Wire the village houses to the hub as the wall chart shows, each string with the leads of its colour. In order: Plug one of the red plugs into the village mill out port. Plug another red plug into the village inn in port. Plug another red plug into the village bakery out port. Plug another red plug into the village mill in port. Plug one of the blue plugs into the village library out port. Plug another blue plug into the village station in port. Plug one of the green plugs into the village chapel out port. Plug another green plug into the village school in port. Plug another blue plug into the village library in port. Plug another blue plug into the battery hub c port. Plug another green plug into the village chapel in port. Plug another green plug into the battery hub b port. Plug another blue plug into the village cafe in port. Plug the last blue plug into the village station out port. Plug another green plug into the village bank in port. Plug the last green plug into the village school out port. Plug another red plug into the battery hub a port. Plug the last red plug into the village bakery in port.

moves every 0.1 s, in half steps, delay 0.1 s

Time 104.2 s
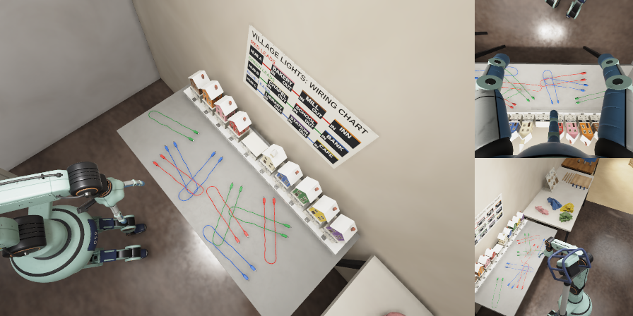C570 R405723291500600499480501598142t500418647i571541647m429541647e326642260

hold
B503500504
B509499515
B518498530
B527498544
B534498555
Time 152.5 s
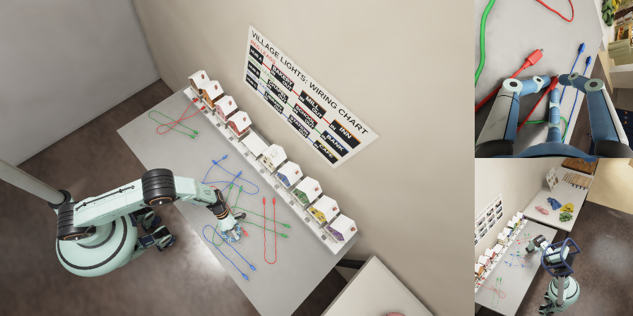C570 R513811259545560434445461427014t500486644i513508644m488509644e444696295

R498500498
R498492498t500503500i498499499
R498480498m504495498
R500470500t500502500i502501502m500497500
R500468500t500501500i505503503m498498501
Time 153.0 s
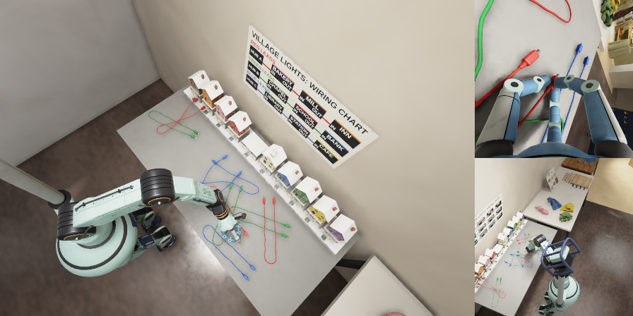C570 R513808259545560434445460427009t500486645i508505642m489508644e443694295

R500470500
R500476500i502501502m500497500
R500484500m502498499
R498492500i499499500
hold
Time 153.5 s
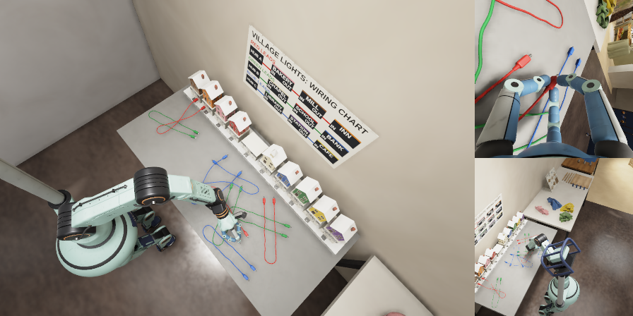C570 R513802259545560434445460427014t500485645i512507645m487508645e440689294

Rt500502499
hold
R502498500t500504499i498499499m504497499
R502486502500498500500t500507497i494497496m508494496
R500472502500496500500t500508497i492496496m510493495
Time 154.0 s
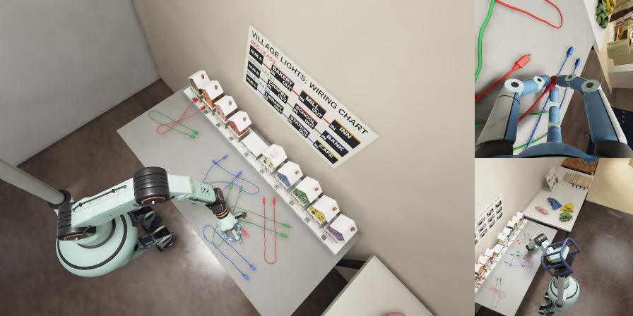C570 R513801259545560434445460427012t500486645i511506644m488508645e440688294

R500452502500492500500t500508496i493496496m510492494
R500434504500488500500
R500416504500486498500t500509496i496498499m509490494
R499404506500484498500t500511495i494497497m512488492
R501398506499484496500t500513493i492495495m515487489
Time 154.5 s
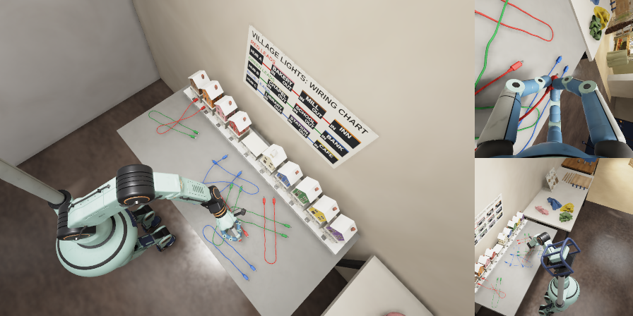C570 R513784260552560439452461421006t500487645i505503641m489509645e432676292

R501396506499484496500
R501396506497484494500m515487489
R501396506495484491500m515486489
R501396506495484491500
R501396506495484491500
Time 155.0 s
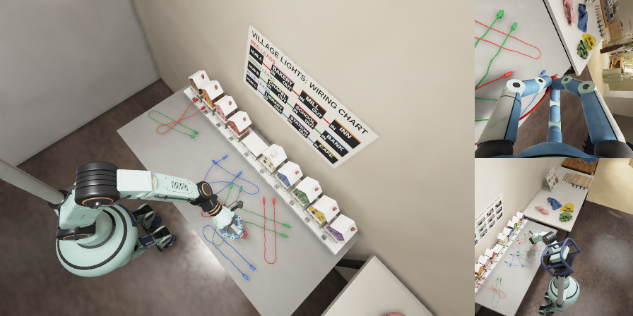C570 R514755262564555446463461416005t500487645i504503641m490508645e414659288

R501396506493486489500
R501398506492486487500i494496496m514486489
R501396508492486487500
R501398508492488487500
R501398506492490487500
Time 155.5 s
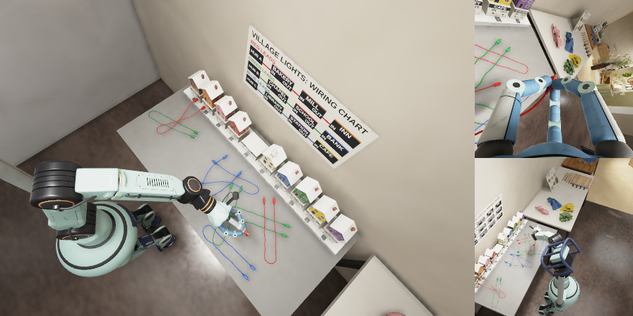C570 R515726264576544453470459414005t500487645i504503641m490508645e397649284

R501396506490490487500
R501394506490490485500t500513493m514485489
R503396506490490485500
R503396506490492485500
R501398506490492485500
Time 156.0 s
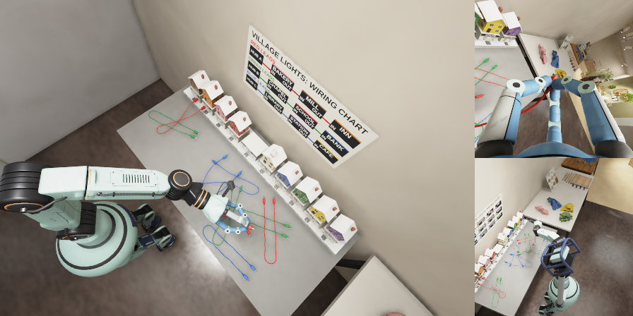C570 R516697266586529457473455415005t500487645i504503641m489508645e383645282

R501398508490492483500
R501396508490494483500
R503398508490496483500i495496497m514484489
R503398506490496483500
R503396506490496483500
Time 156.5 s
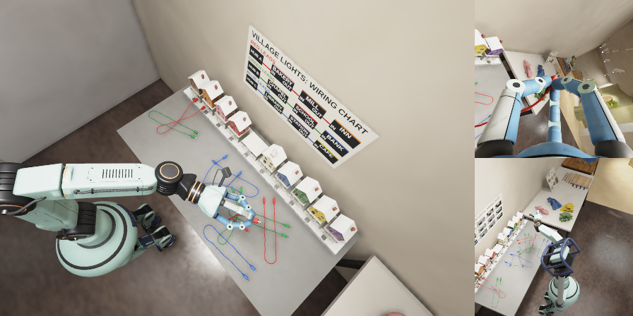C570 R516669268591512460470452418005t500487645i504502641m489508645e375643281

R501396508490496483500
R501396508490498481500
R501396508492498481500
R503398508492498481500t500515492i495496496m515483487
R503398508492498481500t500517490i492494494m518481484
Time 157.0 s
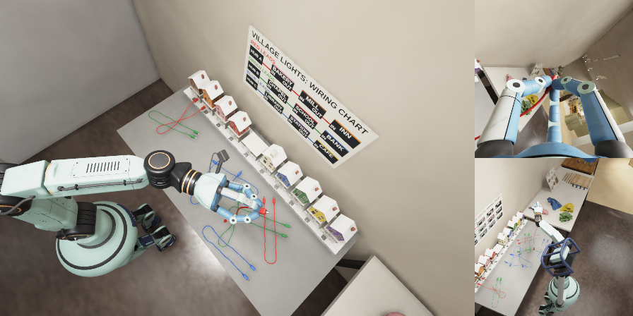C570 R517639270592493462464450421004t500487645i504502641m489508645e372643280

R499404510492498481500t500515492i495496496m515483487
R494414515494498483500t500517491i493495495m518481485
R485430526496496487500t500519489i491493493m520480482
R478448534495494491500t500514492i497497498m514483488
R483472524
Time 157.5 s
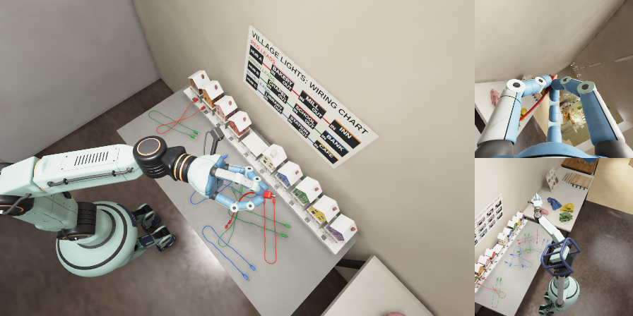C570 R515616275591479465459452423004t500487645i503502641m489507645e373643280

R495490509498498498500
Ri498498498
hold
hold
R498500500
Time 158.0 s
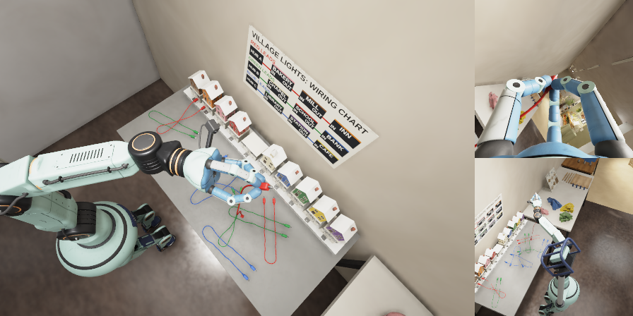C570 R514614278591477467460451423004t500487645i504502641m489507645e372643280

hold
Ri498499500
hold
hold
hold
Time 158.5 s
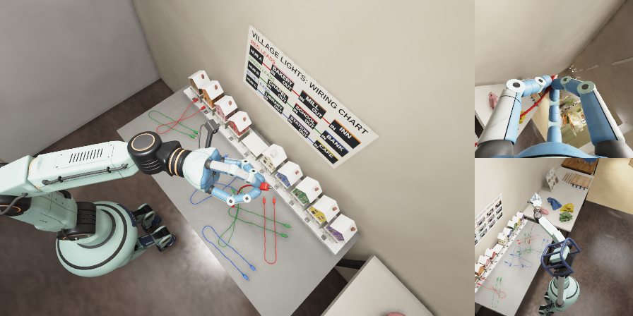C570 R514614278591477467460451423004t500487645i504502642m489507645e371643280

hold
hold
Rt499515491i499499499m514482487
hold
hold
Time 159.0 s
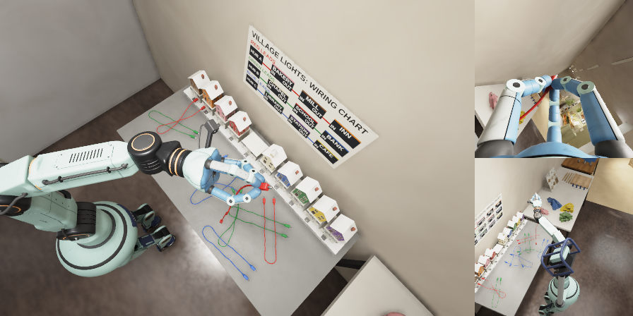C570 R514614278591477467460451423004t500487645i504502642m489507645e371643280

hold
hold
R495502509500498500500
R488504519
R478506530500496500500i500499500
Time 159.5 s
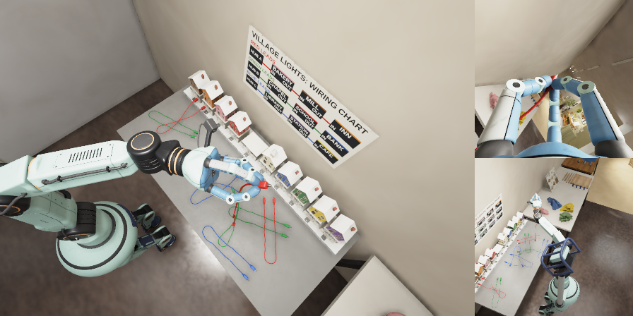C570 R513614279592477468460451422004t500487645i504502641m489507645e371643280

R471510541498494500500
R463510554498492500500
R458512561500492502500
R456514565500490502500t499518490i498498499m517481485
R456514565500490500500t499520488i495496497m519479482
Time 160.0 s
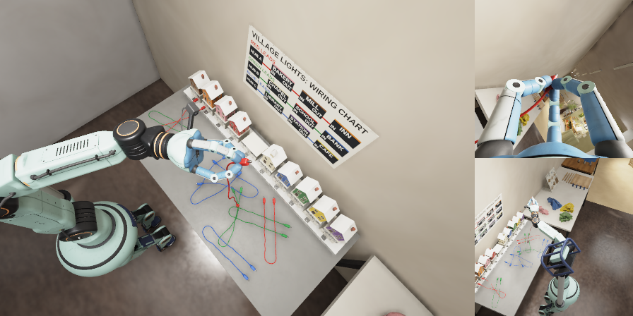C570 R503617293594477474465450420005t500487645i504502641m489507645e364642278

R454512565500488500500t499522486i493495495m522478479
R456512565500488500500t499522486
R456512565500488500500t499521487
R455514567500486500500t499520488
R455514567500486500500
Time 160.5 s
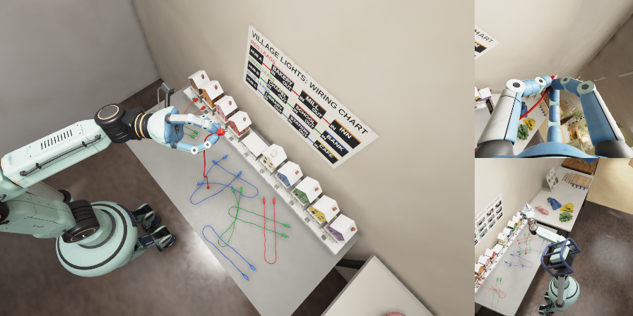C570 R490620311596477484474451417004t500488645i504502641m489507645e359642272

R456514565500486500500
R456514565500486500500
R456512565502486500500t499520487i494496496
R457512567502486500500
R457514567500486500500
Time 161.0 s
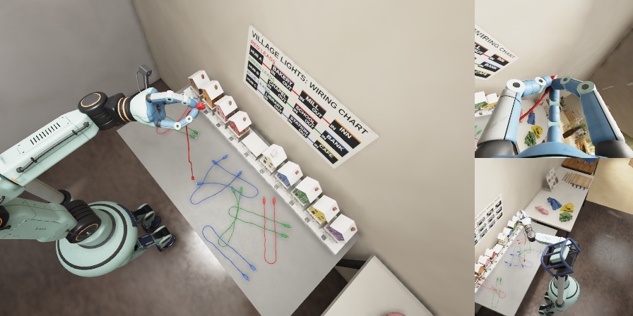C570 R478624330597477496485451414004t500487645i504502641m489507645e359642267

R457514567500486500500
R457512567500488500500
R455514567500488500500
R455514567500488500500
R455512567500488500500t499520488i495496497
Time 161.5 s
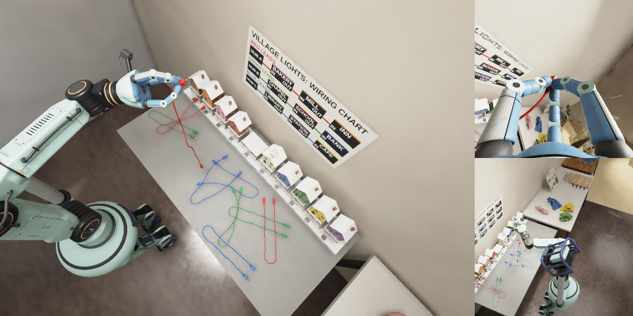C570 R465628348597477507495452413004t500488644i504502641m489507645e363642266

R457512567500490500500
R455514567500490500500
R455514567500490500500
R455512567500492498500t499518490i498499499m519478482
R457512567500494498500t499516491i501500501m517480484
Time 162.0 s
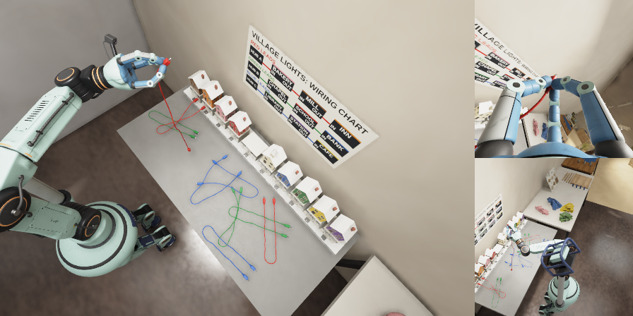C570 R452631367596477516503452412004t500488645i504502641m489507645e368642271

R455514569500494498500t499515492i503501502m515482487
R455514569500494498500t499516490m515482486
R456514565t499516491i502500501
R456518561500496500500
R458528547498498498500t499516491i499499500
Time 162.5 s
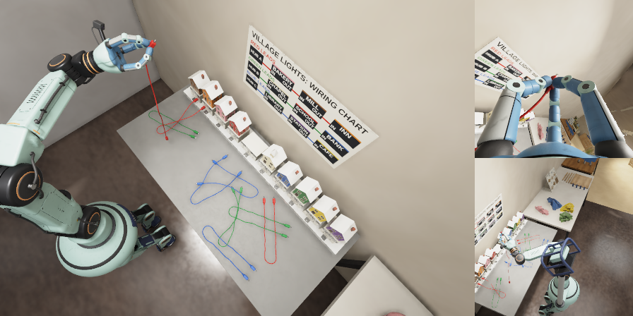C570 R440635385595476520506452413006t500487645i506503643m489508645e371643284

R464536530494500497500
R480526516
hold
hold
hold
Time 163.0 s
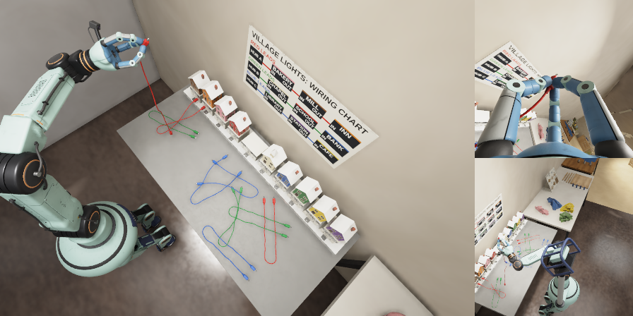C570 R434641391595475521506450414005t500487645i506502643m489507645e371644291

Rt499516491i499500499
R494512497498502500500
R483542492498504500500
R475570487500504502500
R473588474502506502500t499517490i497499498m516481486
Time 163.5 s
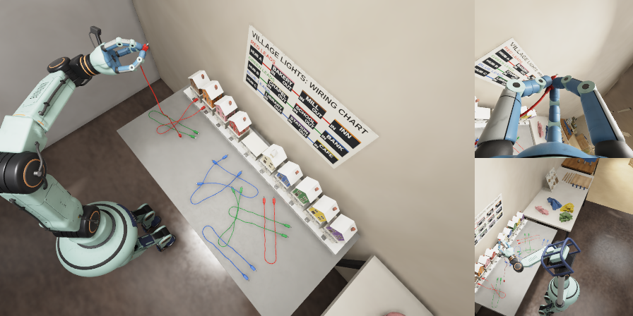C570 R431647390595476520505449414005t500487645i506502643m489508645e371644291

R474594465506506501500t499519488i494497496m518479483
R476598463510504501500t499521487i492496495m520478481
R476598463512504501500t499521486i491496494m521478479
R476596463510502499500t499520488i492496495m521478480
R476596463506500499500t499519488m520478481
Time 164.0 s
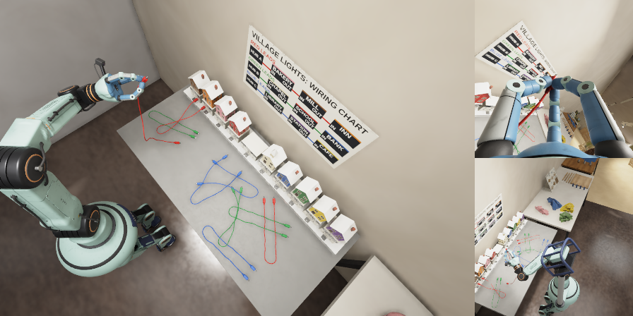C570 R424673380596475515503455411004t500488644i504502642m489507645e370645294

R482596466502498500500
R491596473498498500500
R504594484494498501500
R517592496490500503500
R529592508490502503500t499518489i494497496m519478482
